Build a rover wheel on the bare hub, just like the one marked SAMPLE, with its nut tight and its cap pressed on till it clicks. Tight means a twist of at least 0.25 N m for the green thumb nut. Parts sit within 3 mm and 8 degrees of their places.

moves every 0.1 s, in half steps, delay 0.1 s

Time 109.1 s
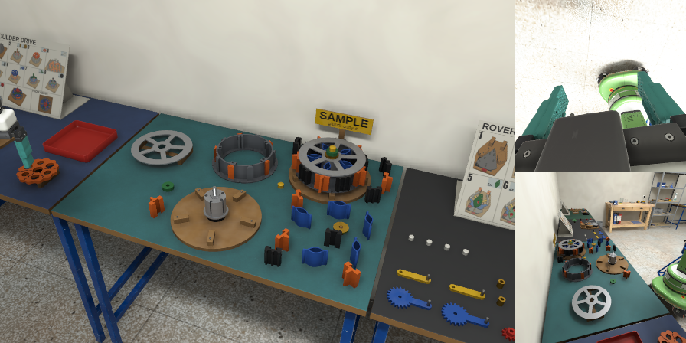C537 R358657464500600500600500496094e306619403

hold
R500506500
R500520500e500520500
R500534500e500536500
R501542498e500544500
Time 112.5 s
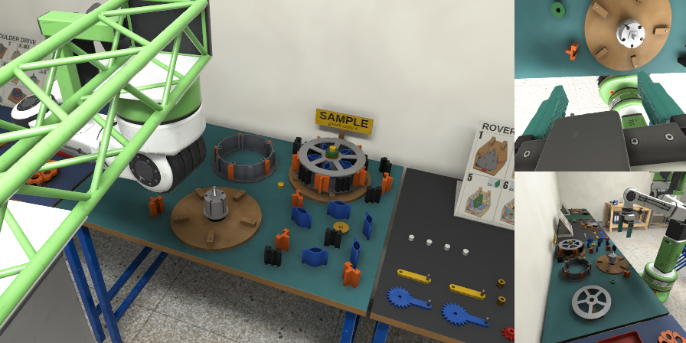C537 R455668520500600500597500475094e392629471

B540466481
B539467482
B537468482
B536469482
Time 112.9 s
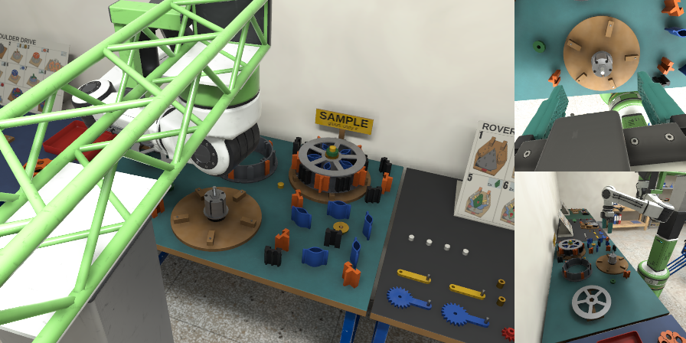C537 R483668532500600500595500470094e418629486

B535471483
B532473485
B530474486
B528476487
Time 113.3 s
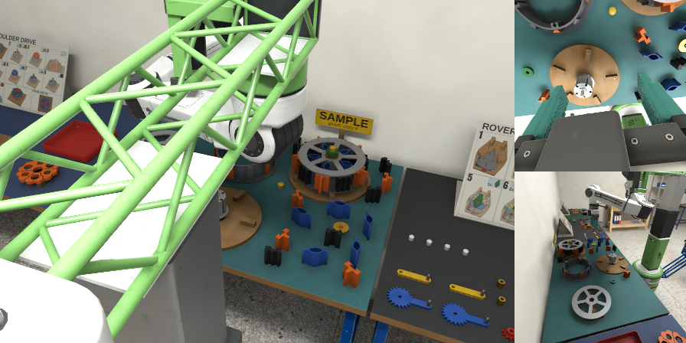C537 R508668541500600500594500465094e440629498

B525479488
B522481489
B519484491
B516486492
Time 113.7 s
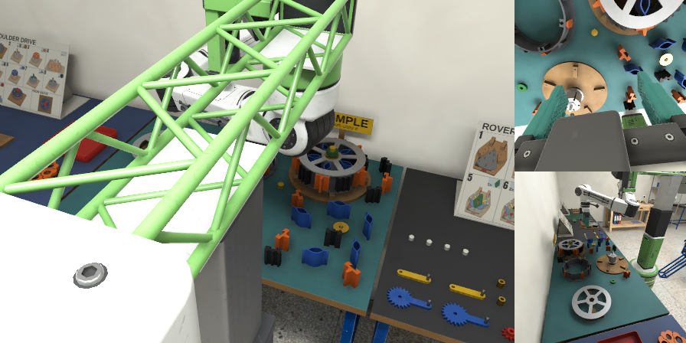C537 R526668546500600500593500462094e456629506

B513489494
B510492496
B507495497
hold
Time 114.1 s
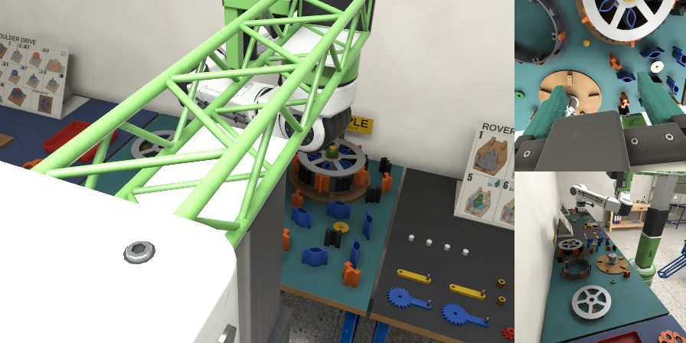C537 R533668549500600500592500461094e463629509

hold
hold
hold
hold
hold
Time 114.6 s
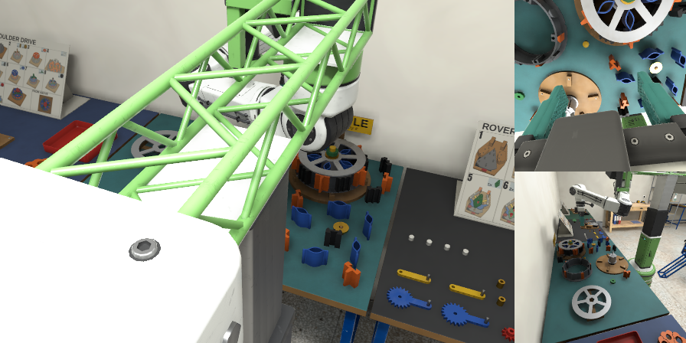C537 R533668549500600500592500461094e464629509

R489510509500504500460e492488494
R474526521500510500460e484490485
R449548541500518500460e481498478
R431566557500528500500e482510476
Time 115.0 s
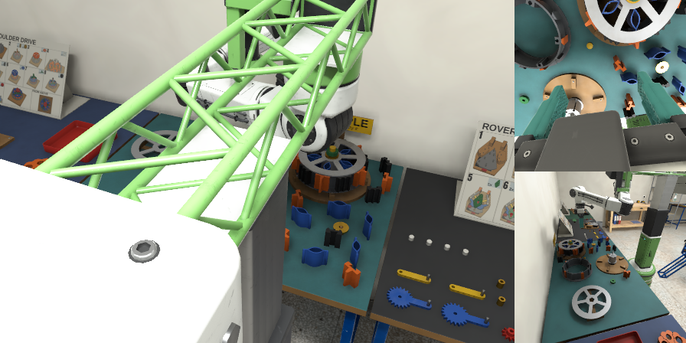C537 R528673553500600500589500454087e461627507

R416578569500532500460
R413580570502532501466
R429582556502526501500
R450582539502520501500
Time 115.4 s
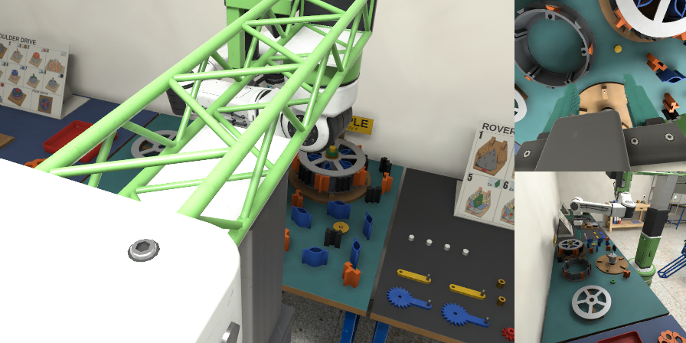C537 R511690567500600499577500436051e459634503

R474582521
R492582509
R501584503
R500582500
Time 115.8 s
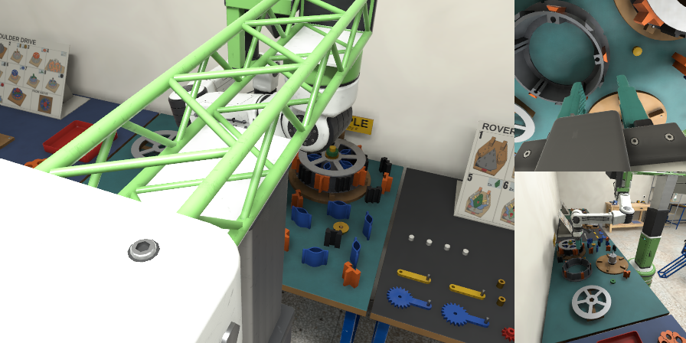C537 R508708570500600500574500433044e462643502

R501580498
R501572498
R501556498
R500534500
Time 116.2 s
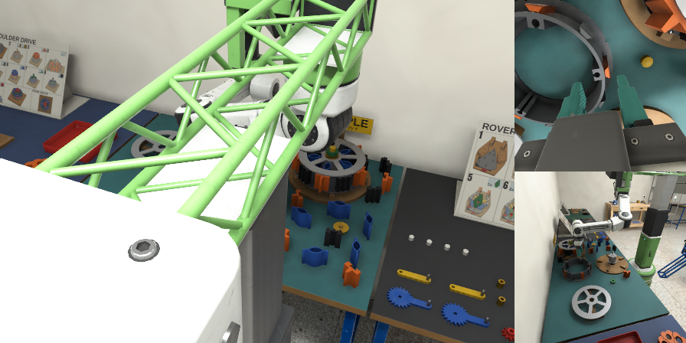C537 R508723570500600500574500433044e465651501

R500516500
hold
hold
hold
hold
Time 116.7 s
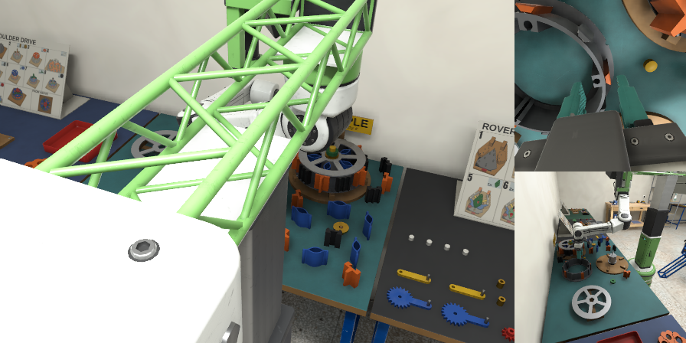C537 R508725570500600500574500433044e465652500

hold
R500498500
hold
R502498501
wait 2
R501508498500502500500
R502520497
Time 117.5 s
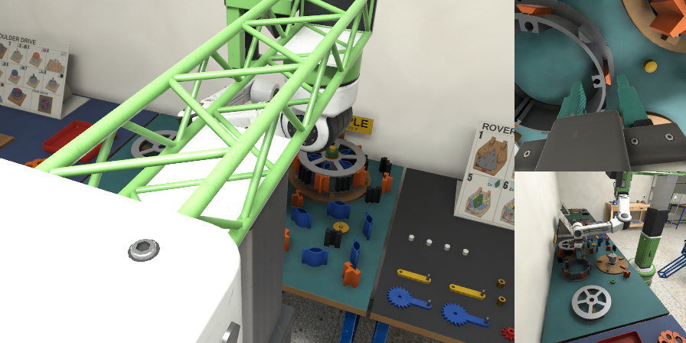C537 R508725570500600500574500433044e465653501

R503536499
R500546500e512516501
R500540500
R500526500501500498468
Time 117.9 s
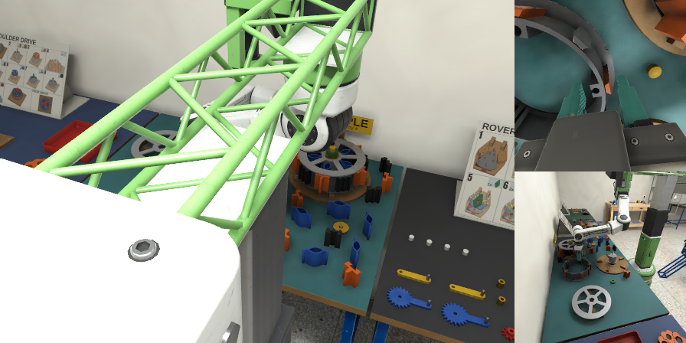C537 R508733570500600500573500432044e468656501

R501514498
hold
hold
hold
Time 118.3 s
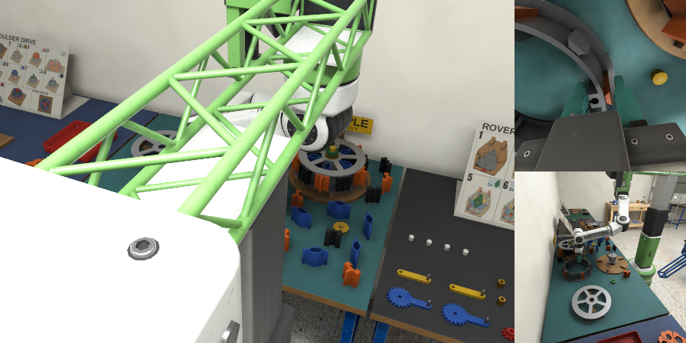C537 R509736570500600500573500432028e468657500

R500500500
hold
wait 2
R500484500
R500464500
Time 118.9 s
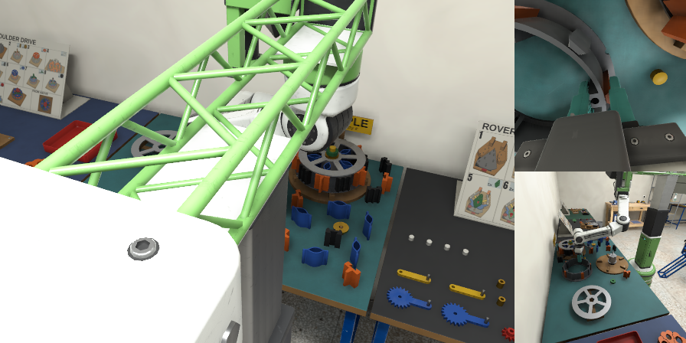C537 R509735570501600500573499432025e468657500

R497434498501496503500
R495408489501490503500
R485396468502472501500e456456476
R475394443502452501500e445462452
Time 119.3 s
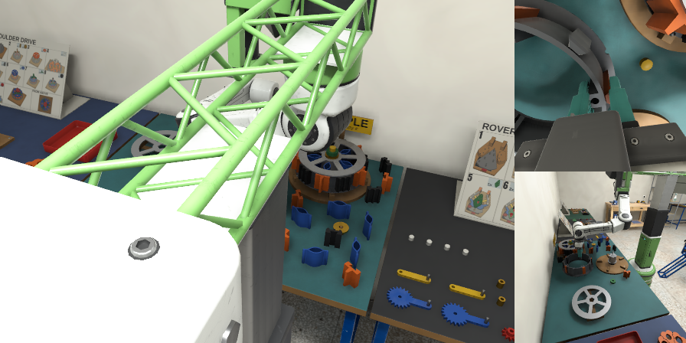C537 R507718567501600499580499440025e462650498

R464400416502430501500e440474427
R460412397502414501500e442486406
R454440388500406500500e451504393
R454466388500408500500e464518388
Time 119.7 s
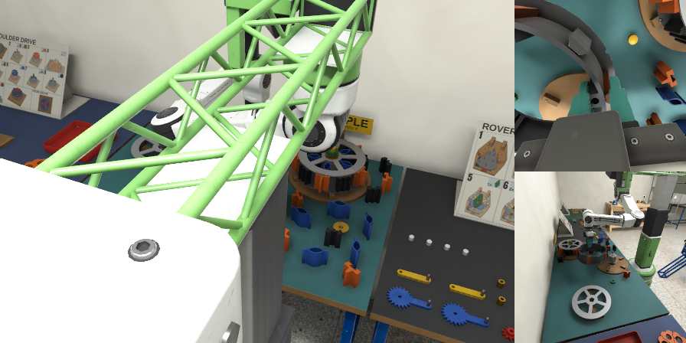C537 R499701547501600501600499496025e450648479

R458486398499416502500e476526391
R464500409499426502500e482512404
R475520436499448502500e485496432
R485538461499468502500e494502458
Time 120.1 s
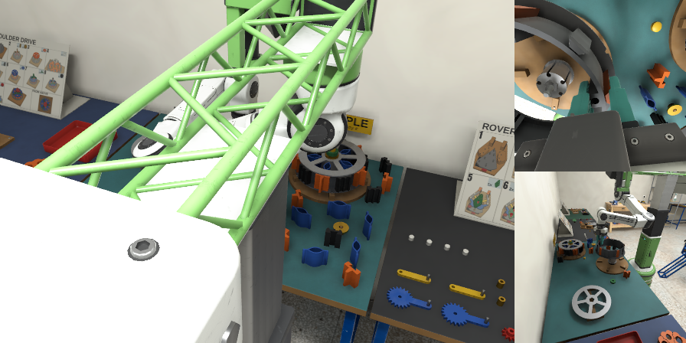C537 R491701528501600501588498548025e446651459

R492558483498486503500e504518476
R497572493e512528489
R499574497e515530496
R498568499e514528497
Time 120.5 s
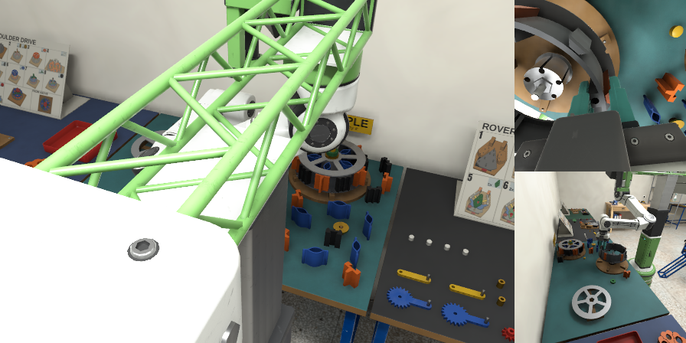C537 R491716526501600501585499553025e448657454

R500552500e510522499
R500532500e505512503
R499512497e502504504
Re499498504
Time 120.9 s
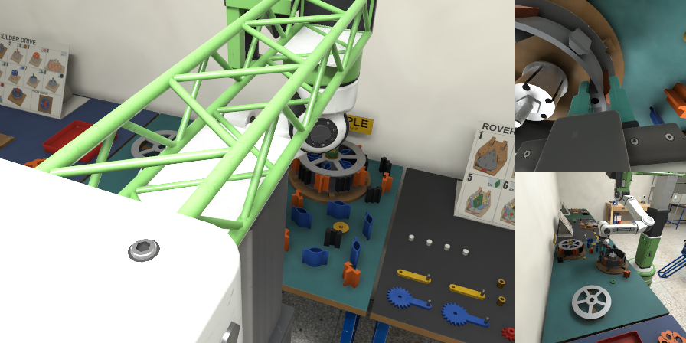C537 R490724526501600501585499553025e450660453

R500496500
R500498500498500503500
hold
hold
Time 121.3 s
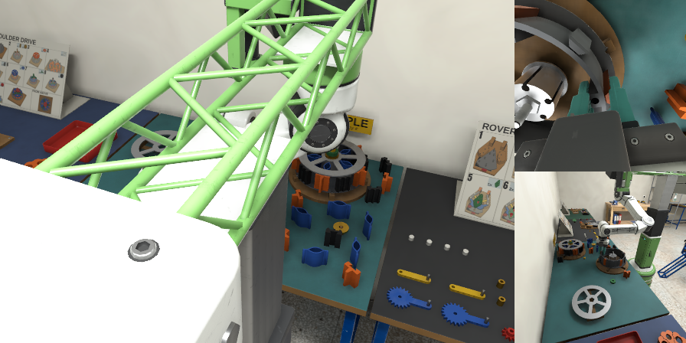C537 R491724526500600501585499553025e450660454

R498502499498500503500
R499506497
R501510498498500503500
R498510499
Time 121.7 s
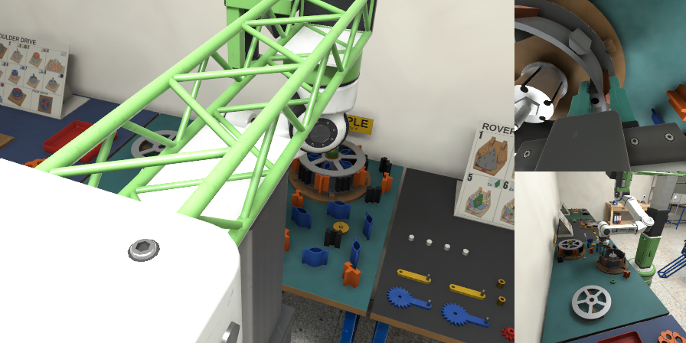C537 R491726526500600500585500553025e450661454

R500510500
R500508500
R500504500
R500502500
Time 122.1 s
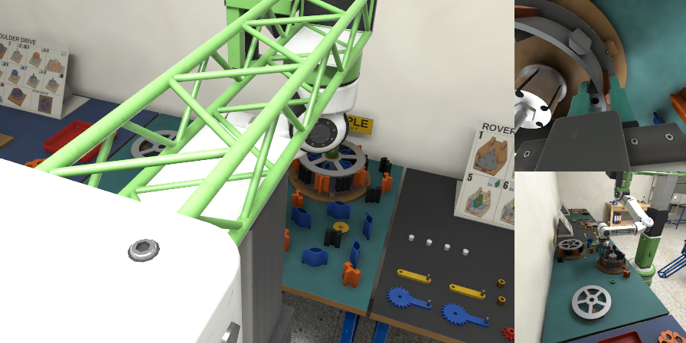C537 R490728526499600500585501553025e451662454

hold
hold
R500498500
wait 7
R500500500500500500511
hold
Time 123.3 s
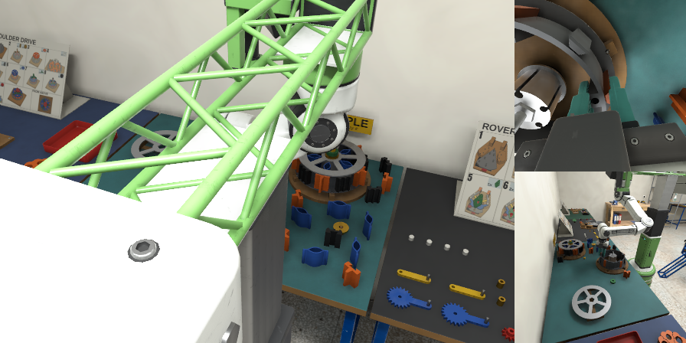C537 R490728526500600500585500553025e451662454

hold
hold
hold
hold
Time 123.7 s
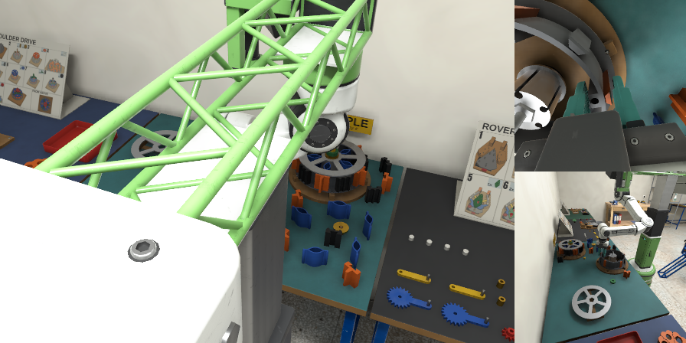C537 R491728526500600500585500553036e451662454

hold
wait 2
R500496500
R500484500
R500472500
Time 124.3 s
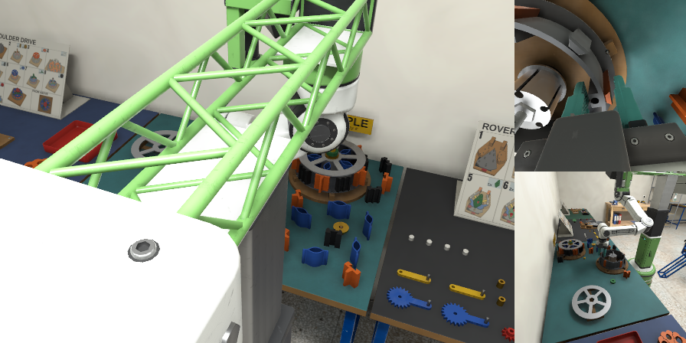C537 R490727526499600500585500553036e450661454

R501460498
R504456498
R517468497500504500500
R535488490500506500500
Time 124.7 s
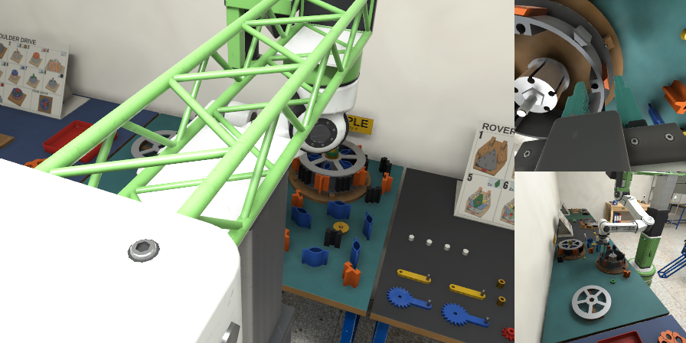C537 R492719526499600500585500552036e449659455

R565498481500512500500
R590500473500516500500
R610500467500520500500e520520547
R619500466500522500500
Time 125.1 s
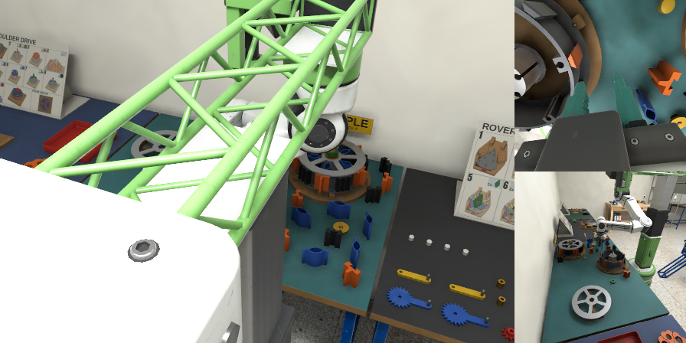C537 R509719521499600501590500543036e452662461

R622500464498524499500
R622498464498522499500
R622500464500522500500e549516597
R624500465500524500500e556504611
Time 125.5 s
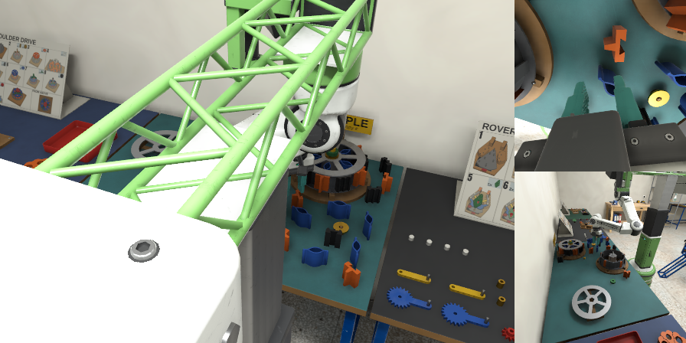C537 R535719513499600500596501527036e461668478

R621500465500524500500e569496620
R622498464498522499500e586506612
R621500465498522499500e599502611
R621504465499522497500e612512591
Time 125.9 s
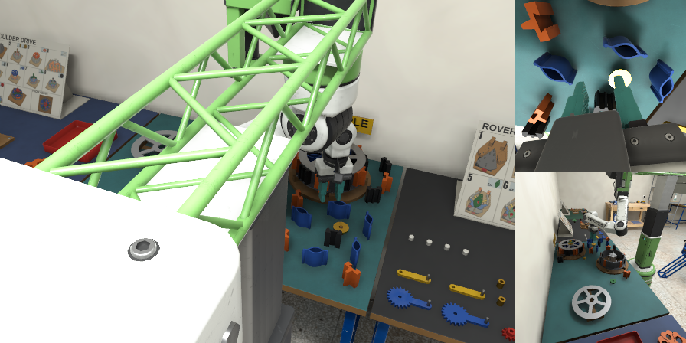C537 R561719505499600500599501511036e479669502

R610518467501520498500
R596532470501518498500
R569534479500514500500
R544526488498508499500
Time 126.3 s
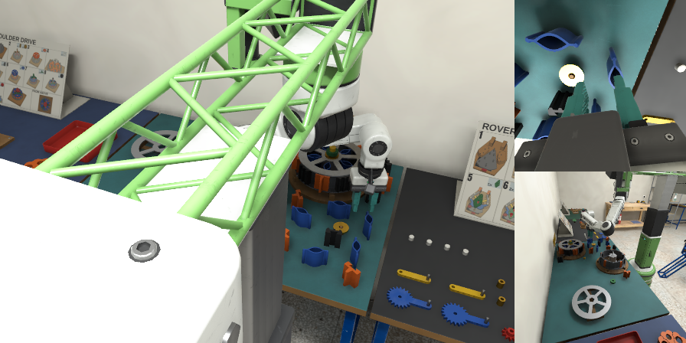C537 R581725499499600500600501497036e500674511

R519514496499504497500
R506504499
hold
hold
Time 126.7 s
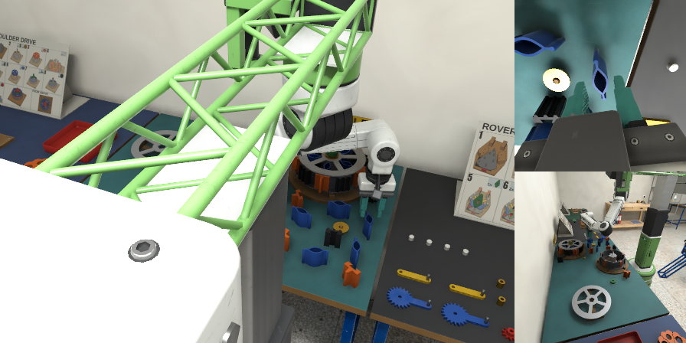C537 R584726498500600500600500496036e502675511

R498508499
R499520497
R501534498
R500544500
R500538500
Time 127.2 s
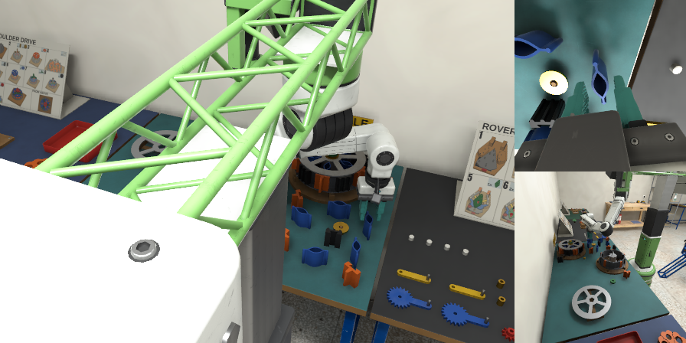C537 R584732498500600500600500496036e501677509

R500526500502500501474e500500500
R500514500
R499506502500500500500
R500500500
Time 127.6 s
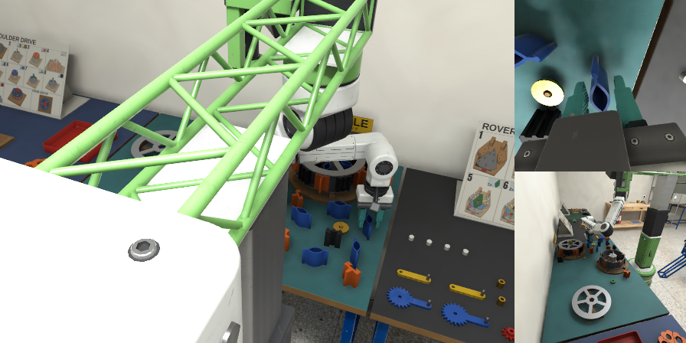C537 R584737498500600500600500496034e501677509

hold
hold
hold
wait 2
R500482500
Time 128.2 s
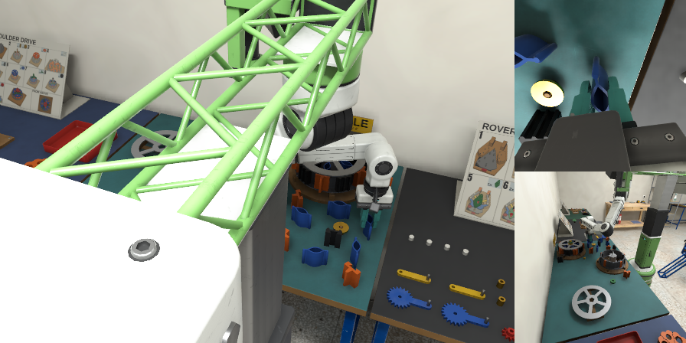C537 R584737498500600500600500496022e501677509

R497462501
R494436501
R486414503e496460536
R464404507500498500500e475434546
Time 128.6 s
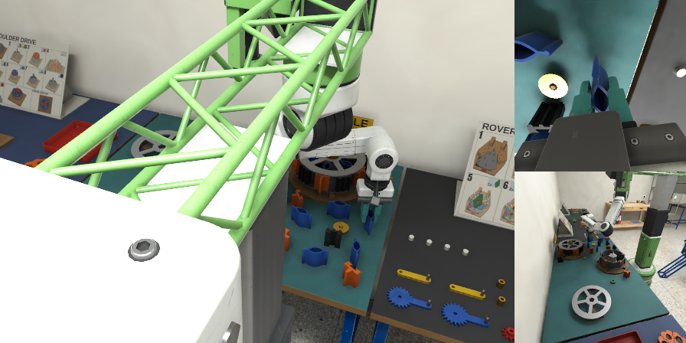C537 R583727498500600500600500496022e501673512

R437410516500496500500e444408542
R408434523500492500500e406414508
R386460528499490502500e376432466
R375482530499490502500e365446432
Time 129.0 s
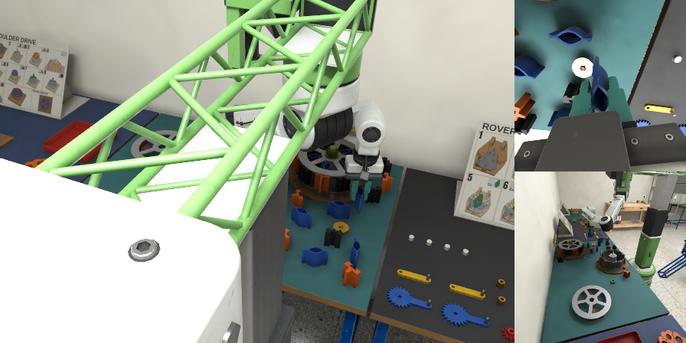C537 R568711502500600501600500500023e483656514

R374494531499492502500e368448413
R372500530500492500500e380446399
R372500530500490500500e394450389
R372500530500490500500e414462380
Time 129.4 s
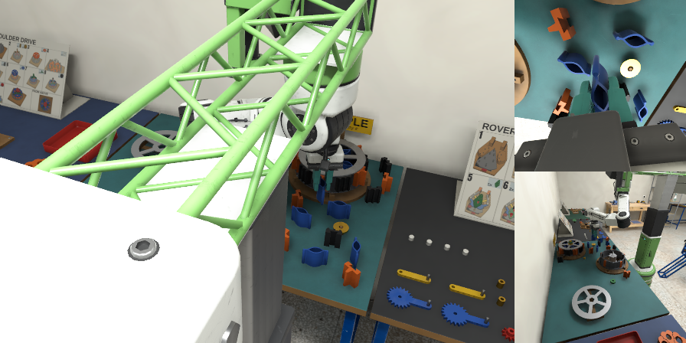C537 R541709509500600500600500506022e457645493

R374500531499492502500
R374500531499492502500
R374500531502490501500
R374500531502490501500
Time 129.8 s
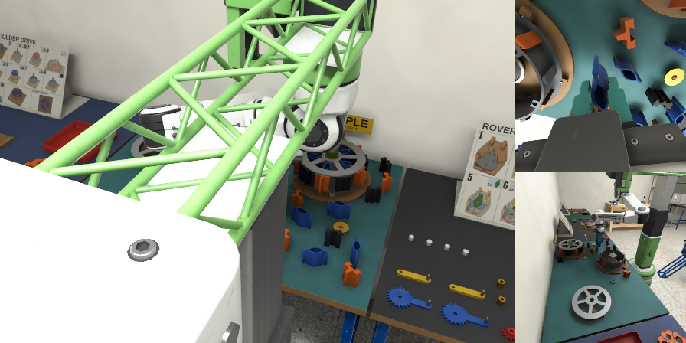C537 R514709516500600500599500513022e444637470

R374498531500490500500
R374498531500492500500e483470438
R375500530502492501500e488474449
R383504528502492501500e492482461
